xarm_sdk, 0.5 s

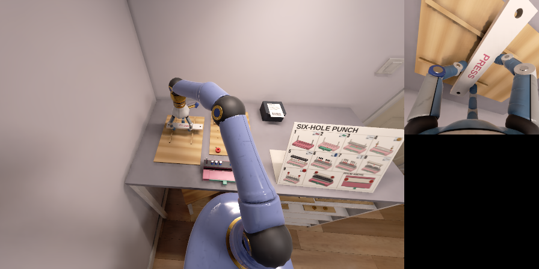R 583 314 59, 0 1 -100, -100 1 0, 64, tips 0 -18 147, 42 28 146, -42 29 147. Base. Head 5 52. Camera 16 157 704, 62 5 -78, 8 -100 0
arm.set_servo_cartesian([583.2, 313.7, 59.4, 179.9, 0.6, -90.8])
arm.set_gripper_position(381)
arm.move_thumb(0.0, -17.9, 146.8)
arm.move_index(42.5, 28.0, 146.5)
arm.move_middle(-41.7, 28.9, 147.0)
base.move(0.0, 0.0, 0.0)
head.move(4.5, 51.7)

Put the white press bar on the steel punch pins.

arm.set_servo_cartesian([556.7, 285.0, 115.6, 179.9, 0.7, -120.3])
arm.set_gripper_position(292)
arm.move_thumb(0.0, -0.3, 137.7)
arm.move_index(38.8, 15.2, 145.7)
arm.move_middle(-38.1, 16.2, 146.5)
head.move(4.5, 51.6)
